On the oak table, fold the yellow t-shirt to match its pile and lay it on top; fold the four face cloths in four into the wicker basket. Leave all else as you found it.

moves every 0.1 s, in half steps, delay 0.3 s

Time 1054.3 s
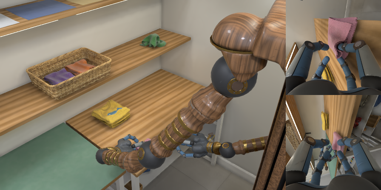C533 R543771541423531556476567430044t500468679i531500679m500531678r469500679e687698487 L484783546560544567535560429047t500535676i532500676m500468676r468500676e502691440

Lt500501501m500498501
Li502500501m500498501r498500501
hold
hold
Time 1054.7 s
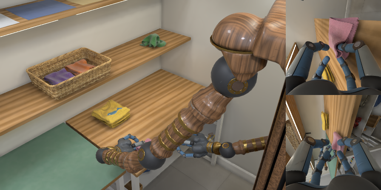C533 R543771541423531556476567430044t500468679i531500679m500531678r469500679e687698487 L484782547560544567535560429048t500535677i532500677m500468677r468500677e502691439

L496498502
L488498506
L484498508r499500500
L482498508
L478498504t500503501i505500501m500495501r495500501
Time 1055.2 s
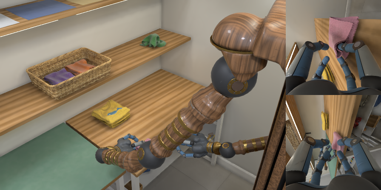C533 R543771541423531556476567430044t500468679i531500679m500531678r469500679e687698487 L483782547560544567536560429050t500536678i534500678m500466678r466500678e502691440

L476498500t500504501i506500501m500494501r495500501
L474496494
L474496488t500502500
L474494484r499500500
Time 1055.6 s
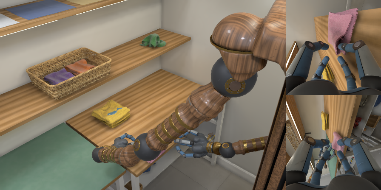C533 R543771541423531556476567430044t500468679i531500679m500531678r469500679e687698487 L478782548560544567536560429054t500537679i536500678m500464678r464500679e498687447

L476494480
L478492476
L482490478498500502500
L484488476496500502500
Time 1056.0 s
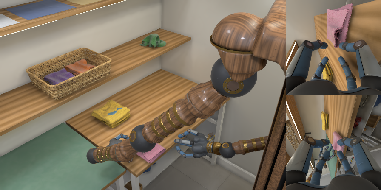C533 R543771541423531556476567430044t500468679i531500679m500531678r469500679e687698487 L472782546560544567536560429060t500540679i540500679m500460679r461500679e494682453

L488486478496500504500
L490486480496500504500e494510448
L494486482494500504500e494506454
L494486484494500506500
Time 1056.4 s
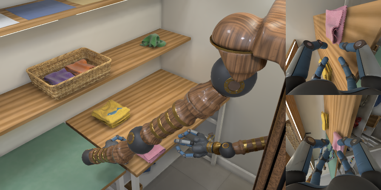C533 R543771541423531556476567430044t500468679i531500679m500531678r469500679e688698487 L467780541559546566535560428060t500540679i540500679m500460679r461500679e492681450

L498488486496500504500
L498488488496500504500
L498488490496500504500
hold
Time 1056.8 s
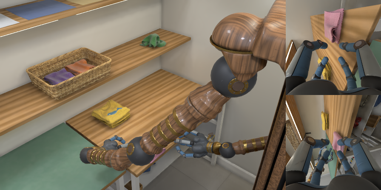C533 R543771541423531556476567430044t500468679i531500679m500531678r469500679e688698487 L465778537558550564533558425060t500540679i540500679m500460679r461500679e492684438

hold
hold
hold
R500498502492500502500t500494500i506500500m500506500r494500500 L502494494502500502500t500494500i494500500m500506500r506500500
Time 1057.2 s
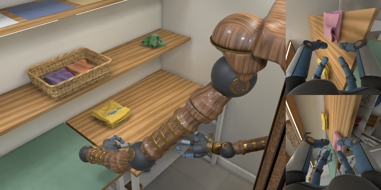C533 R543771541423531556476567430044t500468679i531500679m500531678r469500679e687698487 L464777535557553563532557424060t500540679i540500679m500460679r461500679e492685433

R498494506482500502500t500489500i512500500m500512500r488500500 L500490486502500504500t500489500i489500500m500511500r511500500
R496492508478500502500t500490500 L502488484502498506500t500492497i488500496m500512496r512500496
R494492508478502502500 L502488484504498506500t500499500i498500500m500502500r502500500
R494492508480502502500e490498478 L502488484t500498500i498500500m500502500r502500500
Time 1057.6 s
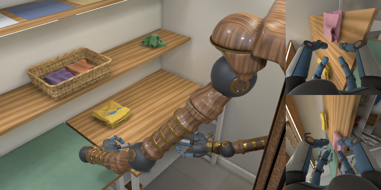C533 R543771541423533554476564427049t500465679i534500679m500534678r466500679e687698486 L464776535556553564531558424055t500537679i537500679m500462679r463500679e493685432

R496492508482500502500e504504516 L502490486502500504500t500490496i487500494m500514494r514500494
R496494508480500502500e516508550 L500490488502498504500t500499501i500500501m500501501r501500501
R496492510476502500500 L502486486504498504500t500498500i497500499m500503499r503500499
R492490510472504500500 L502484480504498506500t500492496i488500494m500512494r512500494
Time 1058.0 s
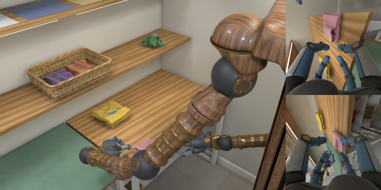C533 R541769543423540549474551418066t500457679i543500679m500543678r457500679e685697479 L464774531554554565530560426041t500531678i530500678m500470678r470500678e496688425

R490492510470504500500 L502484478504498508500t500501501i503500502m500497502r496500502
R490492510468504500500 L500482476504498508500
R488490510466506500500 L500482476504498508500i510500505
R488490512466508500500 L500482476504498510500
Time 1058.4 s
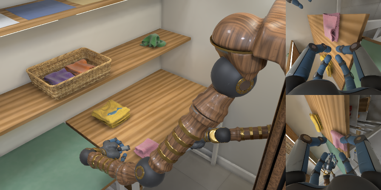C533 R539768545423548542472535410066t500457679i543500679m500543678r457500679e689699492 L463772528550554567528563428022t500522675i519500674m500481674r481500674e500690418

R488490514468510498500 L500480476504500510500e522508468
R488492514468510498500 L502480476504500510500e522506470
R486492512468510498500 L502480476504500510500
R486492512468512496500 L502480476504500510500
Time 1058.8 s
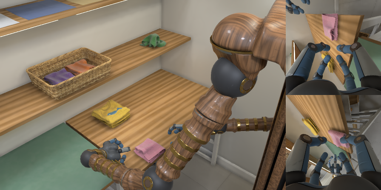C533 R537767547425558533468511406067t500457679i543500679m500543678r457500679e689700505 L462768522545556570525567430037t500529679i528500679m500472679r471500679e506694411

R486494514468514494500 L502480476502500512500
R484496512470514494500 L502480476502500512500
R484496512472516494500 L502478478502500512500
R484498514472516494500 L504478478504500512500
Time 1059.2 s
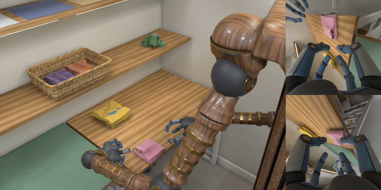C533 R533765550429567524459489409067t500457679i543500679m500543678r457500679e685702511 L462764517540557572519571432038t500529679i529500679m500472679r471500679e512696405

R484500512474518492500 L504480480504500514500
R484502512474518490500 L504480480502500514500
R482502514474518490500e442514492 L506480482502500512500
R480504512476520490500 L504480482502500512500
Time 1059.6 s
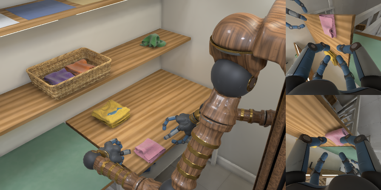C533 R529766552435574516448472419067t500457679i543500679m500543678r457500679e676705511 L462760512533559573512574434038t500529679i529500679m500472679r471500679e520698400

R482506512478520486500 L504480482502500514500e524504484
R482506510476520486500 L504480484504500514500e522502482
R480506510476520486500 L504480486504500514500e510494470
R482510512478520484500 L506480486502502514500e492482450
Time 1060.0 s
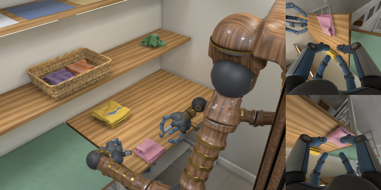C533 R525767555443581511434462435067t500457679i543500679m500543678r457500679e665708510 L462756508527561574505576435038t500529679i529500679m500472679r471500679e528701397

R482510510480520482500 L504482486502502514500e472466430
R482510510480518482500 L506484486504500512500e462454420
R482508510480518484500 L506484484504500512500e466456428
R484508508482520484500 L506484486502500512500e474462444
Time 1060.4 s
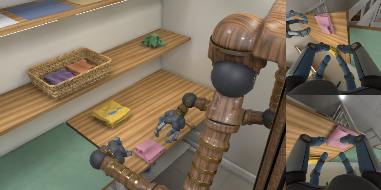C533 R521769557454589503421461453067t500457679i543500679m500543678r457500679e651709512 L462752505520563575496577437038t500529679i529500679m500472679r471500679e531699390

R486508508482518482500 L506482490502500510500e476466454
R486508508484516482500 L506484490504500510500e478466458
R486510508484516484500 L506486490504500510500e480468462
R486508508486516486500 L506486490502500510500e484470466
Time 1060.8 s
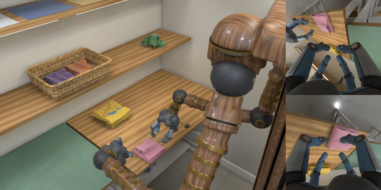C533 R517772558466594496411466471067t500457679i543500679m500543678r457500679e637709515 L462749502514563577489578438038t500529679i529500679m500472679r471500679e524690374

R488506506488514486500 L506488490502500510500e486474472
R490506506488514486500 L506488492502500510500e486476476
R490508506488512488500 L504488494502500508500e488478480
R492506506492510490500 L506490494502500506500e490482484
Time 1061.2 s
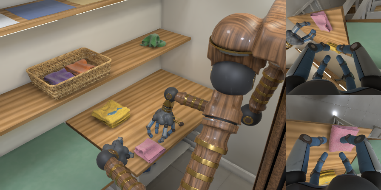C533 R514774560476596488404474486067t500457679i543500679m500543678r457500679e624707518 L463746500509562578483578439038t500529679i529500679m500472679r471500679e520683365

R496502502496506494500 L504494496502500504500e494490492
R500498500498502498500
R504498500
hold
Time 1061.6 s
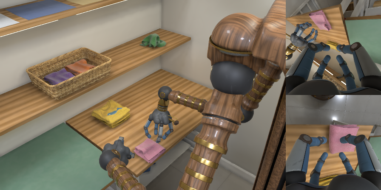C533 R512776561483597482402482496067t500457679i543500679m500543678r457500679e615704521 L463744498505562578479577440038t500529679i529500679m500472679r471500679e518678360

hold
R502498500
hold
hold
hold
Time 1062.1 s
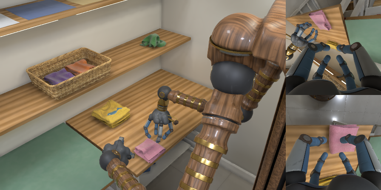C533 R512776561484597482402483496067t500457679i543500679m500543678r457500679e614704521 L463744498505561579479578441038t500529679i529500679m500472679r471500679e518677359

R502504500500502500500
R500510498
R496514494500504500500
R496516494
R498520494500504500500
R498524494
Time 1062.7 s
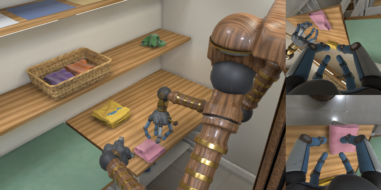C533 R511778560484597482401483497067t500457679i543500679m500543678r457500679e614704521 L463744498505561579479578441038t500529679i529500679m500472679r471500679e518677359

R498524496
R500524498
R500522500
R502522500
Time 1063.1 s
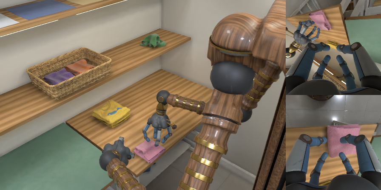C533 R510783559484597482401483500067t500457679i543500679m500543678r457500679e613704521 L463744498505561579479578441038t500529679i529500679m500472679r471500679e518677359

R502518500
R502514498
R502506500
Rm500500501
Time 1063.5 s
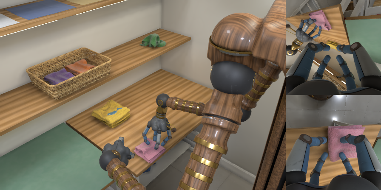C533 R510788559484597482401483500067t500457679i543500679m500543678r457500679e612703522 L463744498505561579479578441038t500529679i529500679m500472679r471500679e518677359

hold
hold
R502502498498500502500t500502500i499500500m500498500r502500500
R500504498498500504500t500505500i496500500m500495500r505500500
R500504498496500506500m500495500
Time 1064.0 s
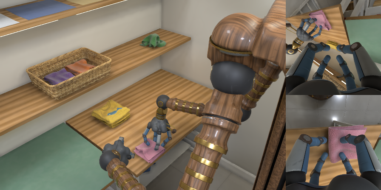C533 R510790559483597482401483500066t500457679i543500678m500543679r457500679e612703522 L463744498505561579479578441038t500529679i529500679m500472679r471500679e518677359

R500504496494500506500t500504500i496500500m500495500r505500500
R500502498496500504500t500504500i496500500m500494500r505500500
R500502498496500504500t500504500i496500500r505500500
R500502496494500506500i496500500m500494499r505500500
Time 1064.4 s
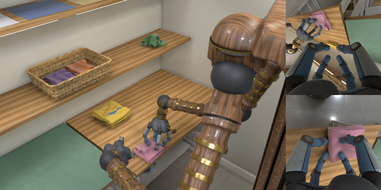C533 R509790558481596480402480500057t500462678i540500679m500539679r461500679e612703522 L463744498505561579479578441038t500529679i529500679m500472679r471500679e518677359

R502502496494500506500t500504500i495500500m500494499r505500500
R502502498496500506500t500503501i495500500m500494500r505500500
R500502498496500506500t500503501i495501500m500495500r505500500
R500502498494500506500t500503501i495501500m500494500r505500500
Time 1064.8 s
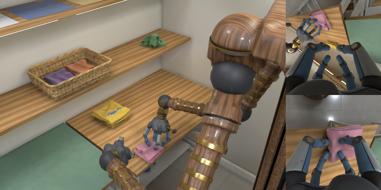C533 R509790558478595477403477501047t500467678i537500679m500534679r467500679e613704522 L463744498505561579479578441038t500529679i529500679m500472679r471500679e518677359

R500504496494500504500t500504500i494501500m500493499r505500500
R500504496496500504500t500504500i494500499m500493499r506500499
R500504496496500506500t500504500i493500499m500492499r506500500
R502504498494500506500t500504500i493500499m500492499r506501500
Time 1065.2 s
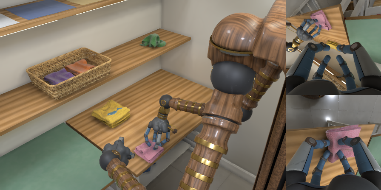C533 R508790557474593473403474502039t500472679i533500680m500530680r471500679e613704523 L463744498505561579479578441038t500529679i529500679m500472679r471500679e518677359

R502504498494500506500t500504500i493500499m500492498
R500504496496500506500t500504500i496500499m500496498r506501499
R502504496496500504500t500505500i498500499r507501499
R500504496494500504500t500499500r507501499
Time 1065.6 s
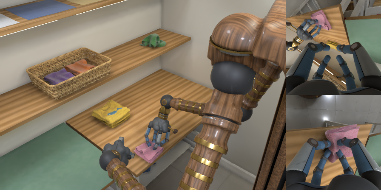C533 R507790557471591470404471503031t500476679i529500680m500526681r476499680e614704523 L463744498505561579479578441038t500529679i529500679m500472679r471500679e518677359

R500504496494500504500r507500499
R502504496498500504500t500512494i480498490m499480490r518500490
Rt500524487i464499479m499464478r533500477
Rt500531479i454499467m499455466r543501464
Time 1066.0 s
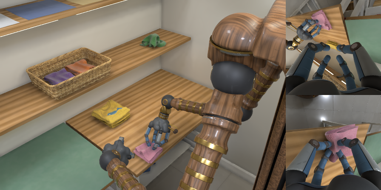C533 R507790556468589467405468504028t500478679i529501680m501526680r480500680e614704523 L463744498505561579479578441038t500529679i529500679m500472679r471500679e518677359

Rt500527481i460499471m498458468r540500467
Rr539500468
Rt500525483m498460470
hold
